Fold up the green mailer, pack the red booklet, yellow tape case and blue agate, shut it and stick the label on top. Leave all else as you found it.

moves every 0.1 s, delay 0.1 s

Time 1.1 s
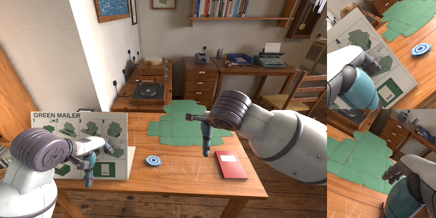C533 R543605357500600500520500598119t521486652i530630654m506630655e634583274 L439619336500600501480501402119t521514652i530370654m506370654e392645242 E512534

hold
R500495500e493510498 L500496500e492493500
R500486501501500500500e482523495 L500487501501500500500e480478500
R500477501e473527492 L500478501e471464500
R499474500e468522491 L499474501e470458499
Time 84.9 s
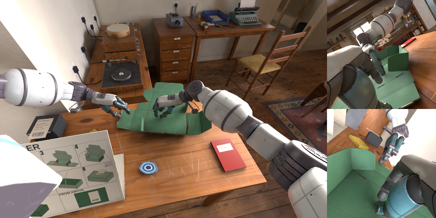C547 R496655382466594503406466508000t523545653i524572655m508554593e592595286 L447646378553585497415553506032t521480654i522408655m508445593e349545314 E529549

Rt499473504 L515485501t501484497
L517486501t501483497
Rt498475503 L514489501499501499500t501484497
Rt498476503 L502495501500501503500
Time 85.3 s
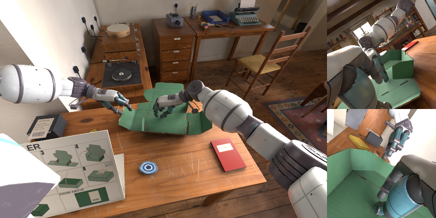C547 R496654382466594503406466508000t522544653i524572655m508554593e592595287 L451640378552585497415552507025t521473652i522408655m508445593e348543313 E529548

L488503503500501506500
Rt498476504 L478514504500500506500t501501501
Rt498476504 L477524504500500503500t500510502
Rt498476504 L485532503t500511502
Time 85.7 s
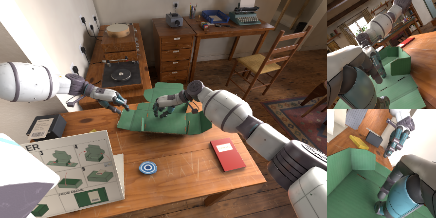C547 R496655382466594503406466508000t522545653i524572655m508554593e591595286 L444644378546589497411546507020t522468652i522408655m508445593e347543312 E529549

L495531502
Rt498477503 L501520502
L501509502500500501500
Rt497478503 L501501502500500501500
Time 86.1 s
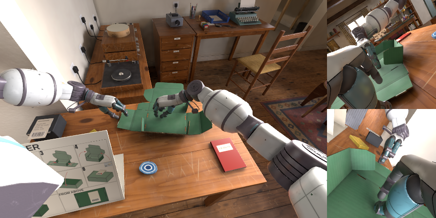C547 R496655382466594503406466508000t523545653i524572655m508554593e592595286 L442652378546589497411546507027t522475653i522408655m508445593e349545315 E529549

L500501501
hold
hold
Rt497478504
L500503502
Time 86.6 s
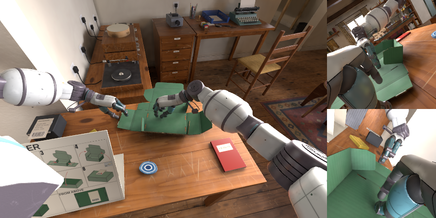C547 R496655382466594503406466508000t522545653i524572655m508554593e592595286 L442652378545589497411545507027t522475653i522408655m508445593e349545315 E529549

hold
Rt497478503
hold
Rt497479503
L501502502
L507502502
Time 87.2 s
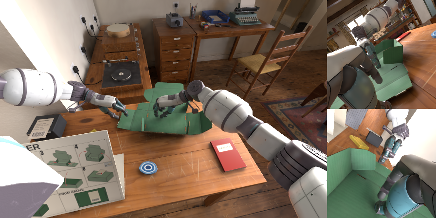C547 R496655382466594503406466508000t522545653i524572655m508554593e592595286 L442652378545589497411545507027t522475653i522408655m508445593e349545315 E529549

Rt496479503 L516503501
L518499501
L513493501
L512488502
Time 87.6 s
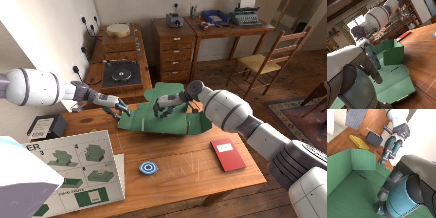C547 R496655382467594503406466508000t522545653i524572655m508554593e592595286 L447651378545589497411545507034t521482654i522408655m508445593e350546316 E529549

L514484501t500491500
Rt496480503 L519481501t500488500
L523480500499501497500t500485499
L528478500t501481499
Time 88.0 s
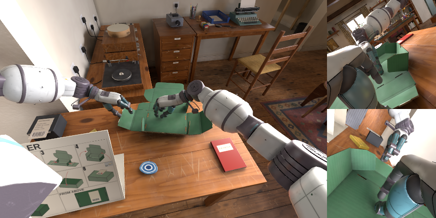C547 R496655382467594503406467508000t521545653i524572655m508554593e592595287 L451644378544590497411544507040t521488654i522408655m508445593e349543314 E529549

Rt497481503 L534478500t501478498
L536481500t501483498
Rt497481503 L534482500
L532484499t500497499
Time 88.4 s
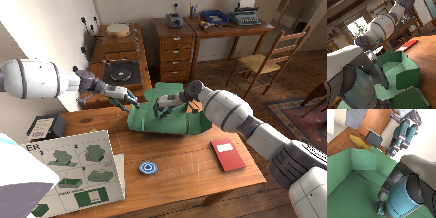C547 R496655381466594503406466508000t522546653i524572655m508554593e591595286 L463634377546589496411546508020t522467652i522408655m508445593e349543315 E529549

L532487500t499500500
L529491500t500502500e508500511
L524495501t500503501
L505500502t500504501
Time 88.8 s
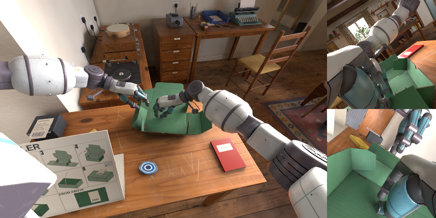C547 R496655382466594503406466508000t522546653i524572655m508554593e591595286 L475629376546589496412546508021t521469652i522408655m508445593e353544320 E529548

L480506503t500504501
L458508505t500504500
L450509506t500504500
L450504510499500498500t500503500
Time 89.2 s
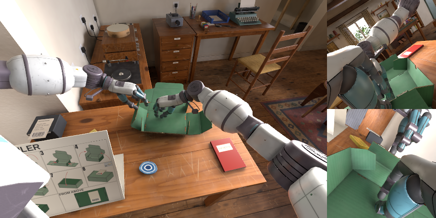C547 R496655382466594503406466508000t522546652i524572655m508554593e592595286 L467630377546589496412547508026t521474653i522408655m508445593e349542315 E529549

L454496516498500497500
L470493529496500499500
L491496544494500502500
L510501554492500504500
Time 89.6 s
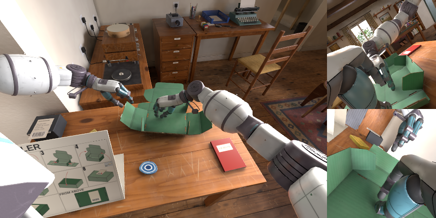C547 R496655382467594503406466508000t521546652i524572655m508554593e592595287 L452628384549587494413549506028t521476653i522408655m508445593e349542315 E529549

Rt497480504 L517505557492500505500e536515545
L520514547493500505500e536514541
L522525531
L521534515498500502500
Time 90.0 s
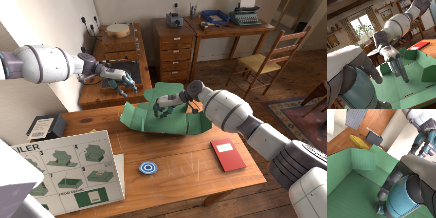C547 R496655381466594503406466508000t522547653i524572655m508554593e592595286 L457631402544589485410544502028t521476653i522408655m508445593e362548330 E529549

L518533507
L513527504
L510521503
L506514502
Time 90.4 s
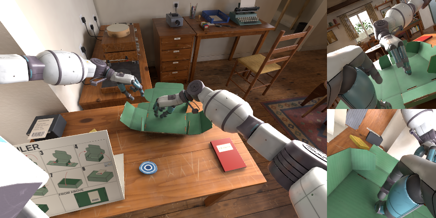C547 R496654381466594503406466508000t522546653i524572655m508554593e592595286 L464642404543589484410544501028t521476653i522408655m508445593e368553335 E529549

L503508502
Rt496479503
hold
hold
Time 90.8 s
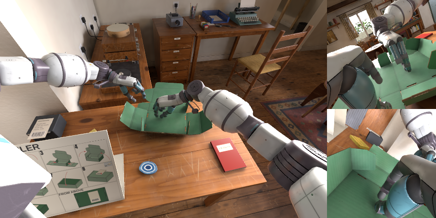C547 R496654381466594503406466508000t522546653i524572655m508554593e592595286 L465644404543589484410543501028t521476653i522408655m508445593e369554335 E529548

L499514501
L498526501
L499530500
L503523502
L507514502
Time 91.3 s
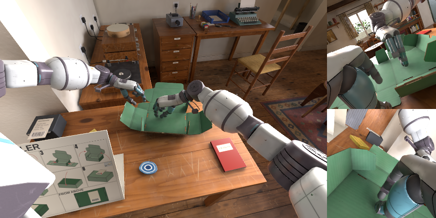C547 R496654381466594503406466508000t522546653i524572655m508554593e592595286 L465652404543589484410544501028t521476653i522408655m508445593e372558337 E529548

L512507501
L517506499
L517505500
L513506500t500501501
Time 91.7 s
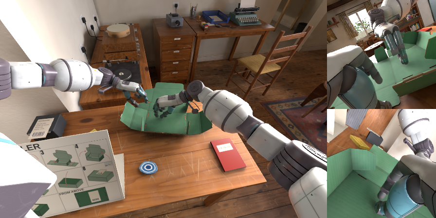C547 R496654382466594503406466508000t521545653i524572655m508554593e592595287 L469653404542589484410543501030t522477653i522408655m508445593e373558338 E529548

hold
Lt499495500
Lt500493500
Lt500492500
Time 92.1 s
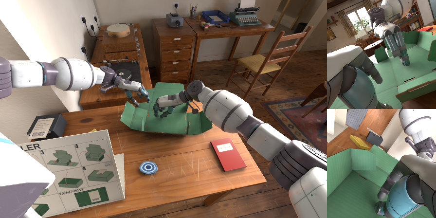C547 R496654382467594503406466508000t521545653i524572655m508554593e592595287 L470652404541590485409541501034t522481654i522408655m508445593e373558338 E529548

L504508501t499491500
Rt498481503 L503507501499500495500t499490500
L502505501499500493500t499489499
Rt498481503 L501503501499500491500t499488499
L502499501499500491500
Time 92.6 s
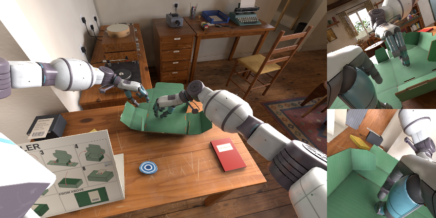C547 R496654382467594503406466508000t521545653i524572655m508554593e592595286 L469652404544589484410544501032t521480654i522408655m508445593e373559337 E529548

L503495502499499490500t500487498
L505490502499499492500t500486498e499499499
L508486501
L514482501t501484497
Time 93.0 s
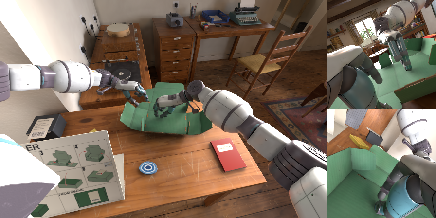C547 R496654381467594503406467508000t522545653i524572655m508554593e592594286 L469648404552584484415552499033t520480654i522408655m508445593e371558336 E529549

Rt497482503 L518482500t501483497
L523483499t502482497
Rt497484503 L527486499500501500500t503483497
L532492498500501501500t503485498
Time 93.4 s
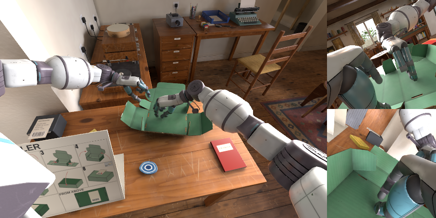C547 R497654382467594503406467508000t522543653i524572655m508554593e592594287 L474640404551584485415552499027t520474652i522408655m508445593e371555337 E529549

Rt497485503 L536497499499501502500
Rt497485503 L531503499t501501501
L527508500t501506502
L522513500500501500500t500508502
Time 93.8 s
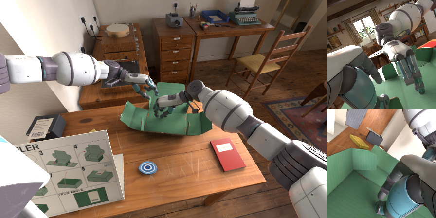C547 R496655381467594503406467508000t522546653i524572655m508554593e591594286 L486638402548586484413549500014t522462651i522408655m508445593e374556340 E529549

L519515501500500501500t500510502
L517516501500500500500t499509502
L513518501500499498500t499508501
L510519501500500496500t499506500
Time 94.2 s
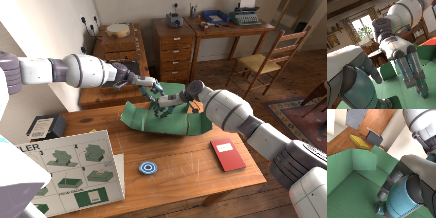C547 R496654382467594503406467508000t522545653i524572655m508554593e592594286 L494643402548586484413549501025t522473653i522408655m508445593e379559343 E529549

L506518501
Rt496484503 L504515502499499497500
L503512502499499497500t500502500
L499504502500500499500
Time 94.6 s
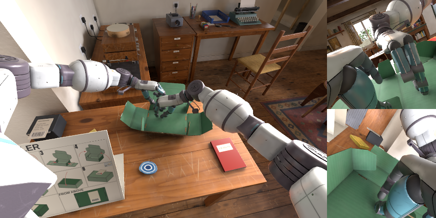C547 R496654382467594503406467508000t522545653i524572655m508554593e592594286 L497649401552584484415553500030t521477653i522408655m508445593e382564343 E529549

Rt496485503 L495491503500500503500
L489482503501501507500t500500501
L481482504500501509500t500499500e489474498
Rt495485503 L475488504500502510500e489475497
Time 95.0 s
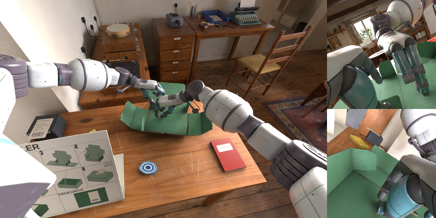C547 R496654382467594503406467508000t522545653i524572655m508554593e592594286 L494644402547587485412548501030t521478654i522408655m508445593e379558342 E529549

L472496504500502511500
L474505503500502513500t500499500
L479508504501502514500
L486511507497503515500
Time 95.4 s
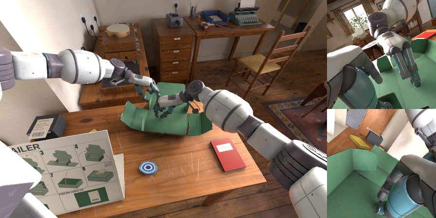C547 R496655382467594503406467508000t522545653i524572655m508554593e592594286 L483643402533593484406534503029t522476653i522408655m508445593e376551342 E529548

L493513512491503514500
L498512513489502511500
R498517501500500501500 L500509509493501507500
R498517500 L500504504
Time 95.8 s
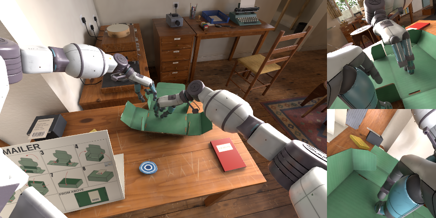C547 R496655381467594503406467508000t522545653i524572655m508554593e592594286 L479647405516595475402518504028t522476653i522408655m508445593e384550347 E529548

hold
hold
Lt500498500i500503500
Lt500495500i501506500
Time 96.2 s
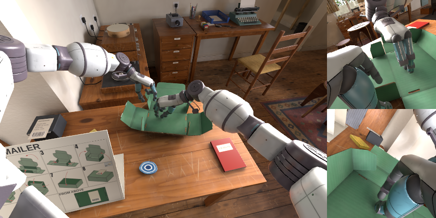C547 R497655382467594503406467508000t521545653i524572655m508554593e592594286 L479647405515595474401516504028t522476653i522409655m508445593e384550348 E529548

hold
Lt499496500i500506500
Lt499496500i500506500
Lt500496500i500506500
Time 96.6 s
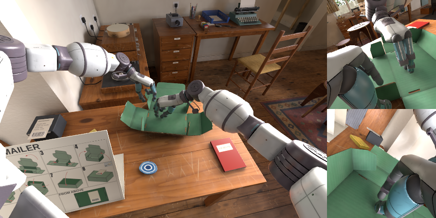C547 R496655381467594503406467508000t521545653i524572655m508554593e592594286 L479647405515595474401516504019t521470653i523416655m508445593e384550348 E529548

Lt500496500i501506500
Lt500495500i501506500
Lt500495500i501506500
Lt500495500i500506500
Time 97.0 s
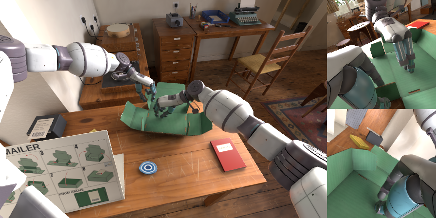C547 R496655381467594503406467508000t522545653i524572655m508554593e592594286 L479647405515595474401516504010t521465653i524423655m508445593e384550348 E529548

Lt500495500i500506500
Lt500495500i501506500
Lt500495500i501506500
Lt500495500i501506500
